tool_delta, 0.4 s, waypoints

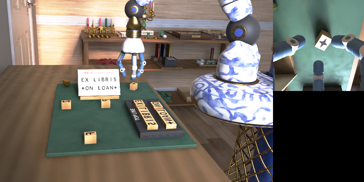R -5 308 1128, 0 100 0, 93 0 -36, 46, tips 0 -31 147, 26 15 147, -27 16 146. Base. Camera 377, 1 32 95, 100 -5 0

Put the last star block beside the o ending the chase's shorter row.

R500500529500501499487t500509500i493496500m507496500 B500500500
